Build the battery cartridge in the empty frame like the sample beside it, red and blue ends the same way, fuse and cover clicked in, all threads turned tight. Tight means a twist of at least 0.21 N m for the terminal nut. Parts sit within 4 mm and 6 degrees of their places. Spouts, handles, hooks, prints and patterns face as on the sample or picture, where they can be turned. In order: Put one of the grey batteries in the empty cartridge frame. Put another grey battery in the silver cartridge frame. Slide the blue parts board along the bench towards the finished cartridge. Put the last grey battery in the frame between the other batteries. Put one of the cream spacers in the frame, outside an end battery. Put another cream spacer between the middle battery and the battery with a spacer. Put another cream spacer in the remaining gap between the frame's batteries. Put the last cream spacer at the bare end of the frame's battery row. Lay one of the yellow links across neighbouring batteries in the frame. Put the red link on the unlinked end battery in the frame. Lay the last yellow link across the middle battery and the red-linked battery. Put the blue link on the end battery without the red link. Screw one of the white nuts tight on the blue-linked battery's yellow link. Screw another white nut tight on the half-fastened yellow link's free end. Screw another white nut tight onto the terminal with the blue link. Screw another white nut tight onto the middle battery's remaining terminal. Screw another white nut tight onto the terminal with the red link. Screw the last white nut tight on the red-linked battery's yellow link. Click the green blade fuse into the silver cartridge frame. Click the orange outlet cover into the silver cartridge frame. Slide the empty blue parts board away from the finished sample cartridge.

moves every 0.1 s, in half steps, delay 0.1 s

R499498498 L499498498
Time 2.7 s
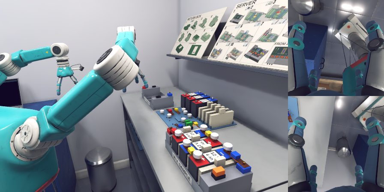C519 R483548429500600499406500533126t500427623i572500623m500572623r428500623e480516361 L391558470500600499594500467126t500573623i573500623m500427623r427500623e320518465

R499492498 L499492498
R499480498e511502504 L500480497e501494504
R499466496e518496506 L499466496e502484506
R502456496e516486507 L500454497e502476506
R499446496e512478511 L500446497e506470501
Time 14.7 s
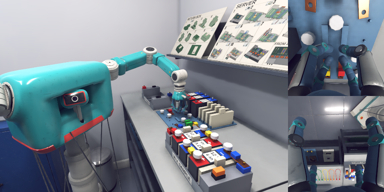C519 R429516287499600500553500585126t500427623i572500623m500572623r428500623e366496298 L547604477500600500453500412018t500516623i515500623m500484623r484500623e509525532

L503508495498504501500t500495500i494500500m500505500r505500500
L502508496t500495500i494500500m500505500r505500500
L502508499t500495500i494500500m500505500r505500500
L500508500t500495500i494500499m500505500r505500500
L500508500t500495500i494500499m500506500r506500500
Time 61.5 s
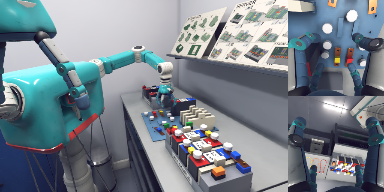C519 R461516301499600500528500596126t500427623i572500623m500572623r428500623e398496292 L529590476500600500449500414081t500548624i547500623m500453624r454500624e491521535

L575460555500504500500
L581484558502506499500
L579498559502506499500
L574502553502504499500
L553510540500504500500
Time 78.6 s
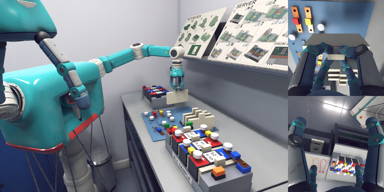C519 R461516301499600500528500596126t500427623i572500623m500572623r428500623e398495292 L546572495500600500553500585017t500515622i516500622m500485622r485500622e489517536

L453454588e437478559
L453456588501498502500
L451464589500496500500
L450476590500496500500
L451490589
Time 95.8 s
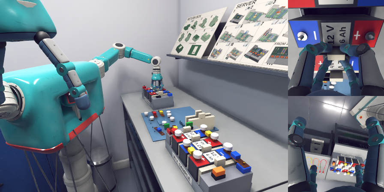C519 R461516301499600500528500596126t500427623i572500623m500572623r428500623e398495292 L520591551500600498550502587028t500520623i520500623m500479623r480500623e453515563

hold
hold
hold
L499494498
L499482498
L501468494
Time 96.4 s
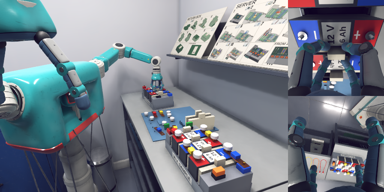C519 R461516301499600500528500596126t500427623i572500623m500572623r428500623e398495292 L520591551500600498550502587034t500524623i524500623m500476623r477500623e453515563

L511462473
L524462444500502500500
L535476420e548496479
L542490406500502500500
L546496401500502500500
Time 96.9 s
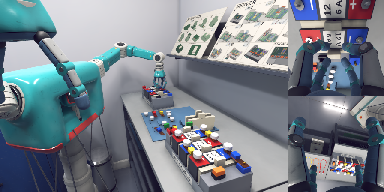C519 R461516302499600500528500596126t500427623i572500623m500572623r428500623e398495292 L526583538499600498551502586034t500524623i524500623m500476623r477500623e458514561

L543500401
L543498401500502500500
L543498401
L543500401502502499500
L544500402
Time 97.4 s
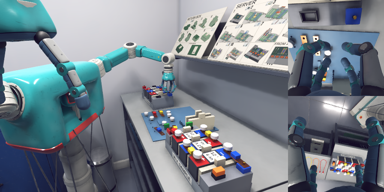C519 R461516301499600500528500596126t500427623i572500623m500572623r428500623e398495292 L538584511499600499552501585034t500524623i524500623m500476623r477500623e476515550

L543500403499502498500
L541498402499502498500
L541498402
L543500401502502499500
L543500401500504500500
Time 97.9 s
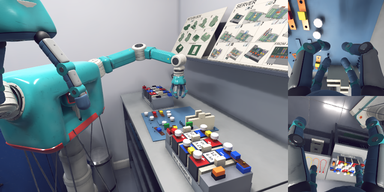C519 R461516301499600500528500596126t500427623i572500623m500572623r428500623e398495292 L549584485499600500553501585034t500524623i524500623m500476623r477500623e493518531

L541498402
L541498402500502497500
L543498403500502497500
L539500409
L535500417500502500500
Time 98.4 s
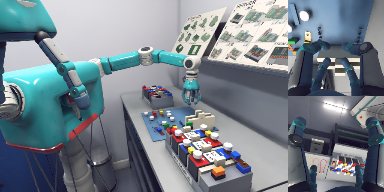C519 R461516301499600500528500596126t500427623i572500623m500572623r428500623e398495292 L561585458500600500555500583034t500524623i524500623m500476623r477500623e503523504

L525506439
L515510462
L507508487
hold
hold
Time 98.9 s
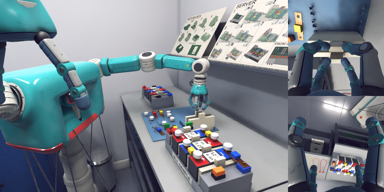C519 R461516301499600500528500596126t500427623i572500623m500572623r428500623e398495292 L566587446499600500556500583034t500524623i524500623m500476623r477500623e504529483

L498496501
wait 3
L498496501
hold
hold
L498508501
L497520500
L497526500502502499500
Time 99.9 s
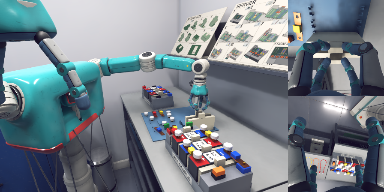C519 R461516301499600500528500596126t500427623i572500623m500572623r428500623e398495292 L566588446500600500556500583034t500524623i524500623m500476623r477500623e504529483

L499522498
L499510498500500500500
hold
L498498501
hold
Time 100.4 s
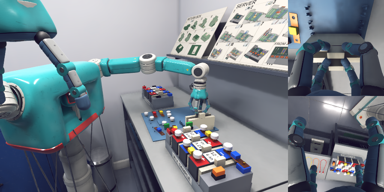C519 R461516301499600500528500596126t500427623i572500623m500572623r428500623e398495292 L566592446500600500556500583034t500524623i524500623m500476623r477500623e504531483

hold
L497496500
Lt500496500i495500500m500504500r504500500
hold
Lm500504500r504500500
Lt500496500i495500500m500504500r505500500
Li495500500m500504500r505500500
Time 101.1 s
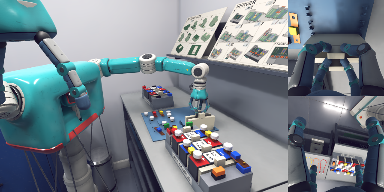C519 R461516301499600500528500596126t500427623i572500623m500572623r428500623e398495292 L566592446500600500556500583027t500520623i520500623m500480623r480500623e504531483

Lt500496500i495500500m500504500r505500500
Lt500500501i500500499m500502500r500500499
Lt500493497i488500494m500511495r512500494
Lt500485492i476500486m500522487r523500486
Lt500479486i469500478m500530479r530500479
L498488501i471500480m500528481r528500481
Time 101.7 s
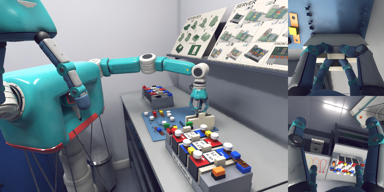C519 R461516301499600500528500596126t500427623i572500623m500572623r428500623e398495292 L566592446500600500556500583019t500516623i516500623m500484622r484500622e504531483

L498472501t500482488
L493456513t500482489
L483446537
L472446564500498500500
L463456584e484450611
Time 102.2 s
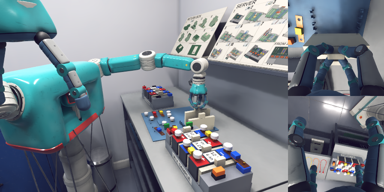C519 R461516301499600500528500596126t500427623i572500623m500572623r428500623e398495292 L565585449500600500557500582017t500515621i515500622m500484622r485500622e505526489

L459466595500498500500
L457470599500498500500
L456470598
L456470598500498500500
L457468597
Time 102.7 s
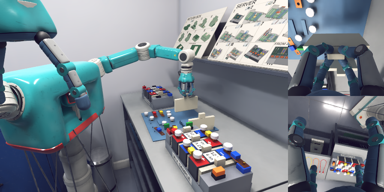C519 R461516301499600500528500596126t500427623i572500623m500572623r428500623e398495292 L555576474500600500555500583017t500515621i515500622m500484622r485500622e498516518

L457468597501498502500
L457470597
L457470597500498500500
L459468598
L459466598500498500500
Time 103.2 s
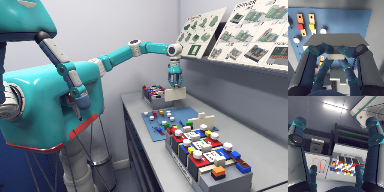C519 R461516301499600500528500596126t500427623i572500623m500572623r428500623e398495292 L544569500500600501553499585017t500515621i515500622m500484622r485500622e484511540

L457468597
L457470597501498502500
L457476599
L457484599500498500500
L457490599500496500500
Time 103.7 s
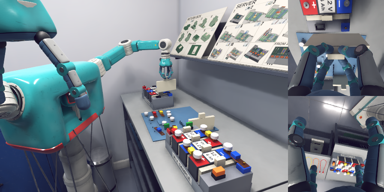C519 R461516301499600500528500596126t500427623i572500623m500572623r428500623e398495292 L533562526500600501552499585017t500515621i515500622m500484622r485500622e467510555

L457494599
L456498601
L456500601501498502500
L457504597
L461510588500498500500
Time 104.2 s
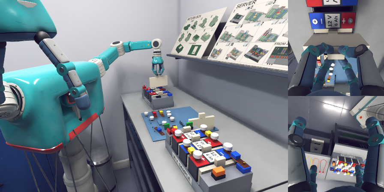C519 R461516301499600500528500596126t500427623i572500623m500572623r428500623e398495292 L522561553500600501550499586017t500515621i515500622m500484622r485500622e451512563

L471520565
L485530535
L494528512
hold
hold
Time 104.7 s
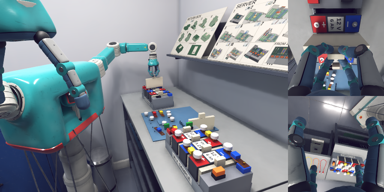C519 R461516302499600500528500596126t500427623i572500623m500572623r428500623e398495292 L516567568500600500549500587017t500515621i515500622m500484622r485500622e444512565

hold
hold
hold
L499498498
L499500498
Lm500528480r527500482
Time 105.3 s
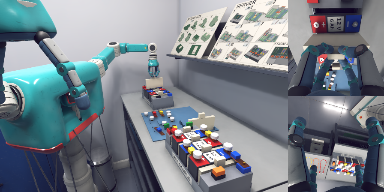C519 R461516301499600500528500596126t500427623i572500623m500572623r428500623e398495292 L516567567500600501550499587017t500515621i515500622m500484622r485500622e444512565

hold
hold
L497498500499500496500
L494500499498502494500
L492506499498502494500
L494510499
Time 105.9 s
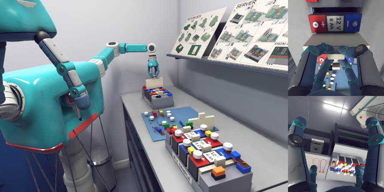C519 R461516301499600500528500596126t500427623i572500623m500572623r428500623e398495292 L516568567503600500550499587017t500515621i515500622m500484622r485500622e443512566

L497512500500500497500
L500514500
L500522500
L500528500
L498534501
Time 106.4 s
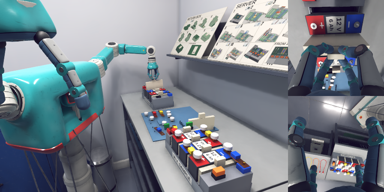C519 R461516301499600500528500596126t500427623i572500623m500572623r428500623e398495292 L515574567505600500550498587017t500515621i515500622m500484622r485500622e441512566

L497536500
L497534500
L497528500
L500518500
L500510500
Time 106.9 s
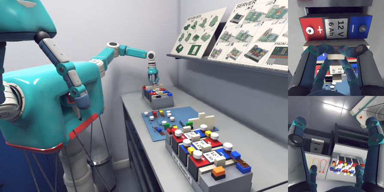C519 R461516301499600500528500596126t500427623i572500623m500572623r428500623e398495292 L515583567505600500550498587017t500515621i515500622m500484622r485500622e442513566

L497504500
L493500498
L493500498
L497502500
L501508502500500503500
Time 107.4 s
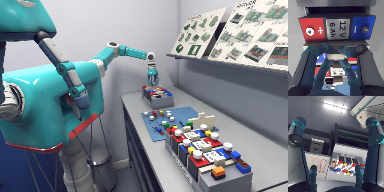C519 R461516301499600500528500596126t500427623i572500623m500572623r428500623e398495292 L514584567505600500550498587017t500515621i515500622m500484622r485500622e442513566

L504512502499500506500
L505518503499500506500
L507522502498500504500
L504518502498500504500
L501512502
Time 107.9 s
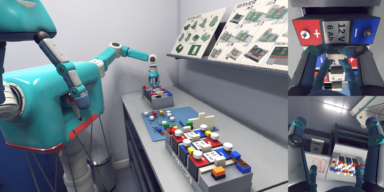C519 R461516301499600500528500596126t500427623i572500623m500572623r428500623e398495292 L516589567501600499550501587017t500515621i515500622m500484622r485500622e446514565

L500506500
L500502500
Lr527499483
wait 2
Lt500491495i484500492m500516491r514500493
Lt500499500i499500500m500501500r501500500
Lt500501500i501500500m500499500r499500500
Lt500502500i503500500m500497500r497500500
Lt500503499i503500499m500497499r497500499
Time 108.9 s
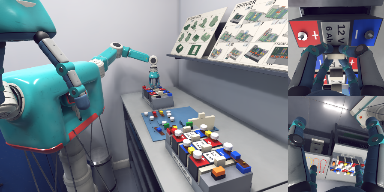C519 R461516301499600500528500596126t500427623i572500623m500572623r428500623e398495292 L516591567500600498550501587021t500517622i517500623m500483623r483500623e448514565

Li503500500
Lt500503500m500497500r497500500
Lm500498500r498500500
Li503500500
Lt500501501m500498501r498500501
L499488498t500502501i503500500r498500501
L499474498
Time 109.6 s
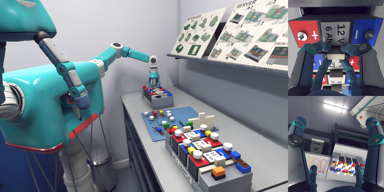C519 R461516301499600500528500596126t500427623i572500623m500572623r428500623e398495292 L516591567500600498550501587029t500521622i522500622m500478622r479500622e448514565

L505464483
L517462455m500499500
L530472426502502499500r499500500
L538486410
L540494400500502497500
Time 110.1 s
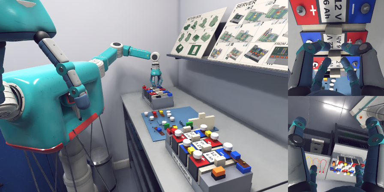C519 R461516301499600500528500596126t500427623i572500623m500572623r428500623e398495292 L521583556500600499551501586032t500522623i523500623m500477623r477500623e450514564

L542496399500502497500
L540498397500502497500
L539498399500502497500
L542498399
L540498400500502497500e567502458
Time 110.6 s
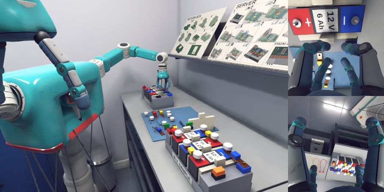C519 R461516301499600500528500596126t500427623i572500623m500572623r428500623e398495292 L531583529502600500552499585032t500522623i523500623m500477623r477500623e464515558

L542498399e567502453
L539498399500500497500e566504448
L539500399500502497500e564504443
L540500400
L540500400500502497500
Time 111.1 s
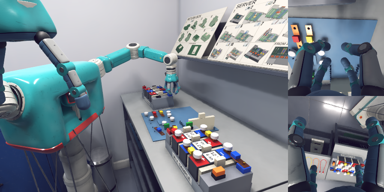C519 R461516301499600500528500596126t500427623i572500623m500572623r428500623e398495292 L542584502504600501553497584032t500522623i523500623m500477623r477500623e482516545

L540498397
L539498399502502496500
L540500400
L540500400500502497500
L539498399500502497500
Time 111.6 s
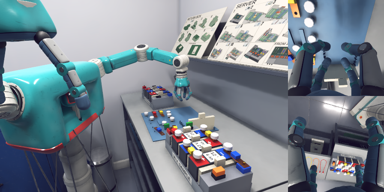C519 R461516301499600500528500596126t500427623i572500623m500572623r428500623e398495292 L553584474506600502555495584032t500522623i523500623m500477623r477500623e497519524

L539498399
L539498399500500497500
L537500403501502494500
L535500410
L529502428
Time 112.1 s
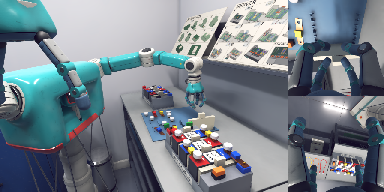C519 R461516301499600500528500596126t500427623i572500623m500572623r428500623e398495292 L564585447509600502556493583032t500522623i523500623m500477623r477500623e504524496

L519508451
L510510474
hold
L500498500
hold
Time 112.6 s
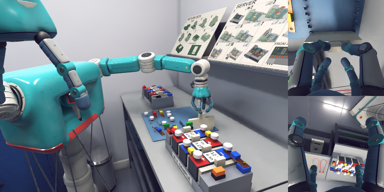C519 R461516301499600500528500596126t500427623i572500623m500572623r428500623e398495292 L568587438509600502556493583032t500522623i523500623m500477623r477500623e504529478

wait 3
L500496503
hold
L498496501
hold
hold
L497508500502500499500
L497522500
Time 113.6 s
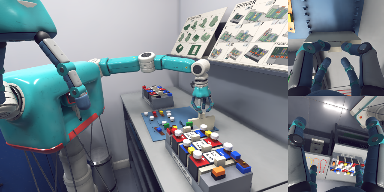C519 R461516301499600500528500596126t500427623i572500623m500572623r428500623e398495292 L568587438509600502556493583032t500522623i523500623m500477623r477500623e504529478

L497526500
L497522500
L497512500
hold
hold
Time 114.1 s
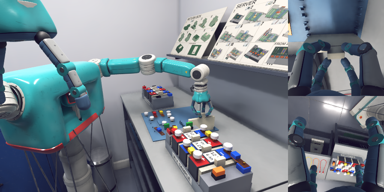C519 R461516301499600500528500596126t500427623i572500623m500572623r428500623e398495292 L568593438510600503556492583032t500522623i523500623m500477623r477500623e504532478

Lt500497500i497500500m500503500r503500500
Lt500496500i496500500m500504500r504500500
Lm500504500
Lt500496500i496500500m500504500r504500500
Lt500496500i496500500m500504500r504500500
Lt500496500i496500500m500504500r504500500
Lt500501500i496500500m500501500r499500500
Lt500496498i494500497m500506497r506500497
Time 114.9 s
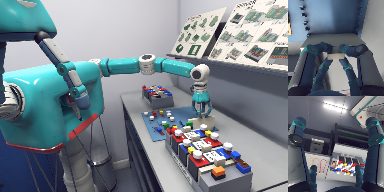C519 R461516301499600500528500596126t500427623i572500623m500572623r428500623e398495292 L568592438510599503556492583022t500517623i518500623m500482624r482500623e504532478

Lt500487493i483500490m500518490r518500490
Lt500480488i474500482m500528482r529500482
L498494501t500479487i472500481m500529480r529500480
L498480501i473500482r528500481
L497464505t500481488m500528481
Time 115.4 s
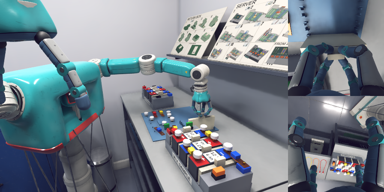C519 R461516301499600500528500596126t500427623i572500623m500572623r428500623e398495292 L568592438510600503556492583017t500514622i515500622m500484622r484500622e504532478

L487450526
L478444552
L468452578500498500500
L462464593
L460470600
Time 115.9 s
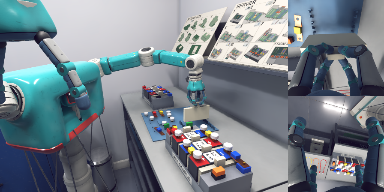C519 R461516301499600500528500596126t500427623i572500623m500572623r428500623e398495292 L563581450510599503555492583017t500514622i515500622m500484622r484500622e504523493

L460472600500498500500
L459472598
L459470598e458474594
L459470598e453476588
L460472600500498503500e448478581
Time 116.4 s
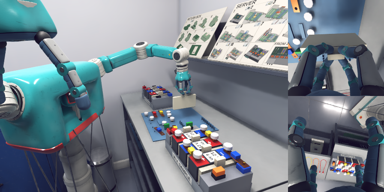C519 R461516301499600500528500596126t500427623i572500623m500572623r428500623e398495292 L553574477510599503554492584017t500514622i515500622m500484622r484500622e496515522

L460472600
L460470600500498500500
L459470598
L460470600500498500500
L460470600
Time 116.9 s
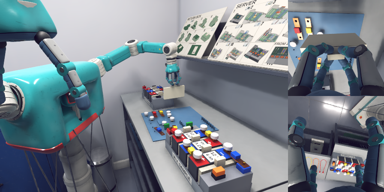C519 R461516301499600500528500596126t500427623i572500623m500572623r428500623e398495292 L542567504510599502553493585017t500514622i515500622m500484622r484500622e481511543

L459470598
L459474598501498502500
L458480601
L460488603500498500500
L460492603
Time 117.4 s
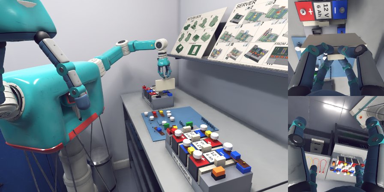C519 R461516301499600500528500596126t500427623i572500623m500572623r428500623e398495292 L532561530509600503552493585017t500514622i515500622m500484622r484500622e463511557

L460494603500498500500
L458496601
L457498602503498500500
L458498604
L460500603500498500500
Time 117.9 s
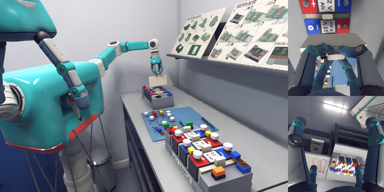C519 R461516301499600500528500596126t500427623i572500623m500572623r428500623e398495292 L521561558510599503550492586017t500514622i515500622m500484622r484500622e446512564

L460502600500498500500
L461508594e468510508
L465514583501498502500
L479524553
L489530524
